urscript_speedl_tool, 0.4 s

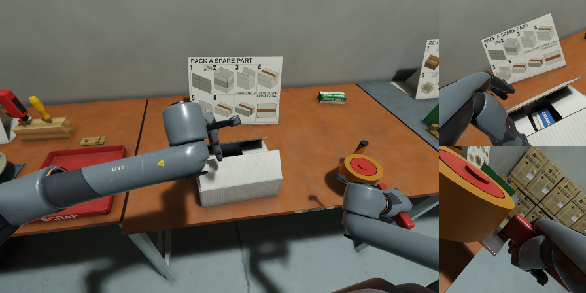R 500 575 288, 35 94 4, 92 -35 20, 0, tips 30 73 97, 27 82 126, 6 32 77, -11 23 73. L -12 405 414, 29 95 12, 18 7 -98, 91, tips 17 7 124, 29 -101 125, 6 -100 125, -17 -100 121. Base. Head -14 46. Camera 1443, 0 72 70, 100 0 0

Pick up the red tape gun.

speedl(in_tool([0.116, 0.092, -0.144, 0.07, 0.11, -0.18]), a=5) # right
rq_move(255) # right
set_thumb([0.000, 0.000, 0.000]) # right
set_index([0.000, 0.000, 0.000]) # right
set_middle([0.000, 0.000, 0.000]) # right
set_ring([0.000, 0.000, 0.000]) # right
speedl(in_tool([0.000, 0.000, 0.000, 0.00, 0.00, 0.00]), a=5) # left
rq_move(14) # left
set_thumb([0.000, 0.000, 0.000]) # left
set_index([0.000, 0.000, 0.000]) # left
set_middle([0.000, 0.000, 0.000]) # left
set_ring([0.000, 0.000, 0.000]) # left
set_base([0.000, 0.000, 0.000])
set_head([0.00, 0.00])
